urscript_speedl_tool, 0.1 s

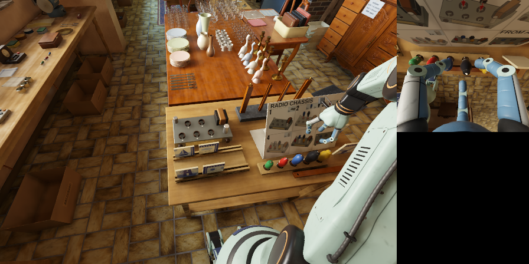R 528 577 410, -1 100 0, 95 1 -33, 53, tips 0 -35 147, 30 17 146, -30 17 146. Base. Camera 769, 0 81 59, 100 0 0

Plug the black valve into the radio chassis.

speedl(in_tool([0.002, 0.003, 0.043, 0.00, 0.00, 0.00]), a=5)
rq_move(159)
set_thumb([0.000, 0.000, 0.000])
set_index([0.000, 0.000, 0.000])
set_middle([0.000, 0.000, 0.000])
set_base([0.000, 0.000, 0.00])
